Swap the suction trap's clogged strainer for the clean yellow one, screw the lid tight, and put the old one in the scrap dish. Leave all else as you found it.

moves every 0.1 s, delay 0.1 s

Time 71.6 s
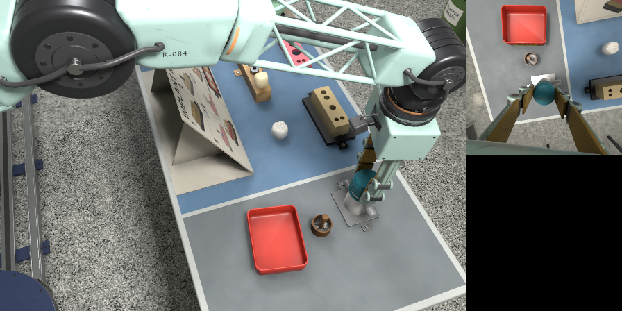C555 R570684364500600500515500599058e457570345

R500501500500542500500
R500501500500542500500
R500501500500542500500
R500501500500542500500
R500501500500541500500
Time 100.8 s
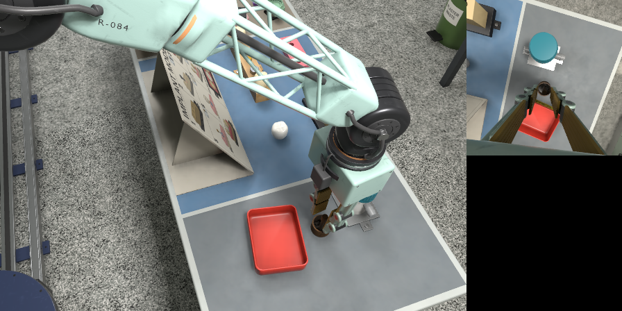C555 R548693349500600500542500409036e449546337

hold
hold
hold
hold
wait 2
R499492500
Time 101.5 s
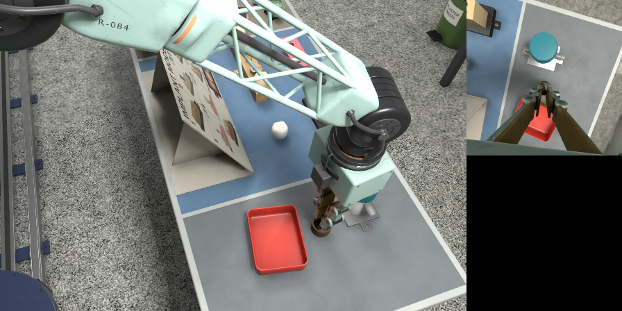C555 R548693349500600500542500409011e449546337

R497483499
R488469496
R477464493
R463469489500501501500
R456480486
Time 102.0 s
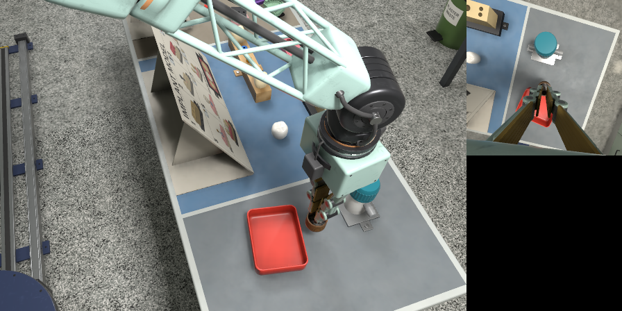C555 R542681347502600500542499409011e443535336

R455493486500501503500
R460500488500501503500
R474510492
R487515496
R497512498
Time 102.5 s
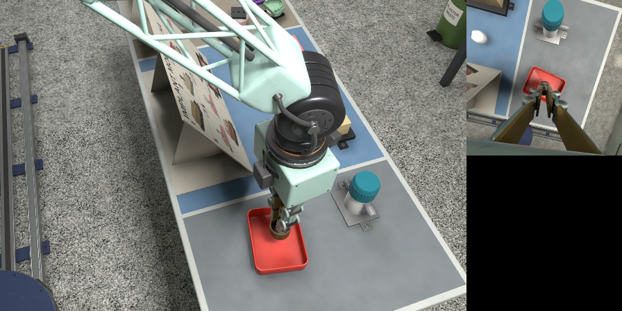C555 R523680341502600500541500409011e432518332

R500505499
hold
hold
hold
hold
R500506500
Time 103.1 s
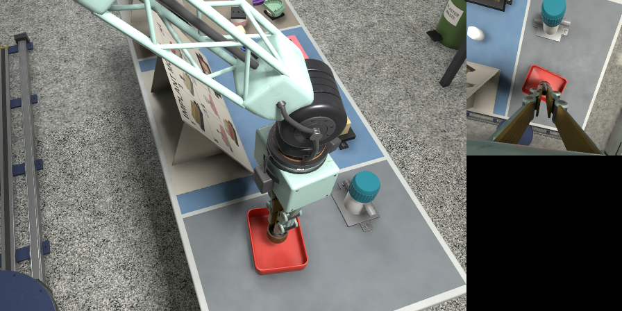C555 R523682341500600500541500409011e434520332

R500512500
R500520500
R500522500
R500519500
R500513500500500499520
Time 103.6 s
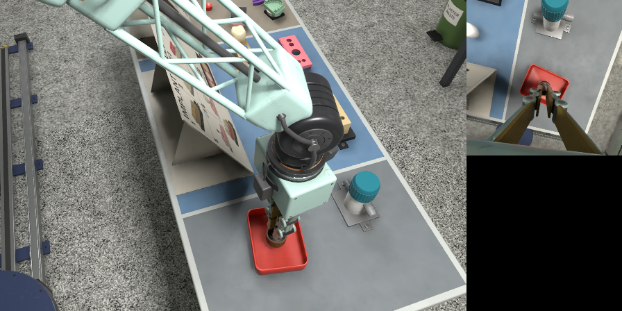C555 R523689341499600500541500409011e437525332

R500505500
R500501500
hold
hold
hold
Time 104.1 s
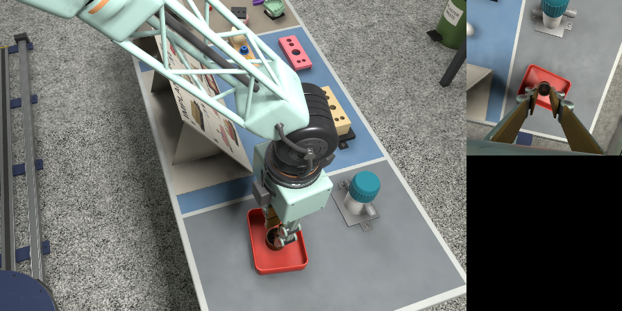C555 R523692341500600500541500409032e438526332

hold
hold
R500493500
R500484500
R500470500
R500461500
